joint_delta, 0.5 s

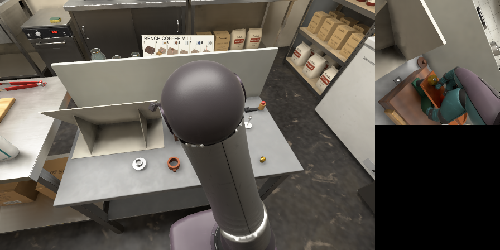R joints -42 25 -34 106 -9 15 6, 574 78 924, 6 -29 -95, 98 20 0, 29, tips 15 14 125, 17 73 125, 6 43 74, -10 40 66, -21 39 60. Torso joints 602. Base. Head -9 50. Camera 18 143 1483, 63 -10 -77, -15 -99 0

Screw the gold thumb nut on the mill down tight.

R536527558445516515466503t500499500i498507501m500500500r500500500l500499500 B500500499
